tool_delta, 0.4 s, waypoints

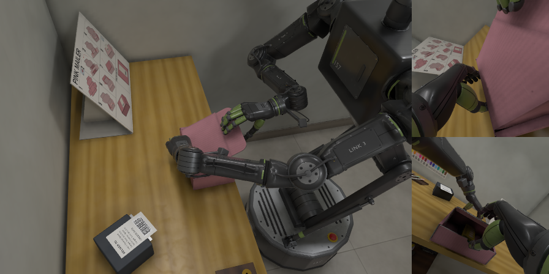R 127 783 667, -57 79 -23, -77 -61 -20, 77, tips 15 1 124, 21 93 126, 4 93 125, -12 94 122, -28 93 108. L -43 867 630, -8 98 16, 25 18 -95, 65, tips 15 -7 124, 21 -87 126, 4 -87 126, -12 -87 122, -28 -90 109. Base. Camera 1680, 3 77 64, 100 -4 0

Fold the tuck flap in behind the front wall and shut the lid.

R500518490517500501513t500493499i500506499m500507500r500506500l500507497 L500500500500500500501t501500500i500500500m500500500r500500500l500501500 B500500500
